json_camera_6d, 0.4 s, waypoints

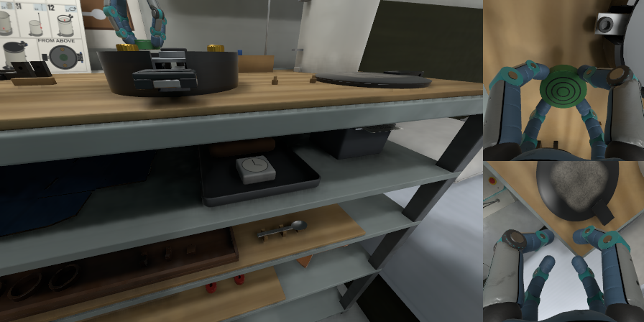R 267 -239 158, -1 72 69, 94 -23 26, 33, tips 0 -23 123, 23 0 123, 0 23 123, -24 0 123. L -192 -240 342, -1 85 53, 87 26 -41, 46, tips 0 29 123, 30 0 123, 0 -30 123, -30 0 123. Base. Head 0 32. Camera 50, 0 -85 -52
{"right": {"position": [0.267, -0.239, 0.158], "rotation": [-0.350, -0.649, 0.676, 0.937, -0.235, 0.259], "gripper": 0.033, "thumb": [0.000, -0.023, 0.123], "index": [0.023, 0.000, 0.123], "middle": [0.000, 0.023, 0.123], "ring": [-0.024, 0.000, 0.123]}, "left": {"position": [-0.192, -0.240, 0.342], "rotation": [0.484, -0.462, 0.743, 0.875, 0.262, -0.408], "gripper": 0.046, "thumb": [0.000, 0.029, 0.123], "index": [0.030, 0.000, 0.123], "middle": [0.000, -0.030, 0.123], "ring": [-0.030, 0.000, 0.123]}, "base": [0.000, 0.000, 0.000], "head": [0.000, 0.550]}

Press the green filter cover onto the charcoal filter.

{"right": {"position": [0.267, -0.239, 0.158], "rotation": [-0.350, -0.649, 0.676, 0.937, -0.235, 0.259], "gripper": 0.033, "thumb": [0.000, -0.023, 0.123], "index": [0.023, 0.000, 0.123], "middle": [0.000, 0.023, 0.123], "ring": [-0.024, 0.000, 0.123]}, "left": {"position": [-0.179, -0.247, 0.281], "rotation": [0.723, -0.362, 0.588, 0.691, 0.384, -0.613], "gripper": 0.031, "thumb": [0.000, 0.019, 0.119], "index": [0.013, 0.000, 0.117], "middle": [0.000, -0.013, 0.117], "ring": [-0.013, 0.000, 0.117]}, "base": [0.000, 0.000, 0.000], "head": [0.000, 0.550]}
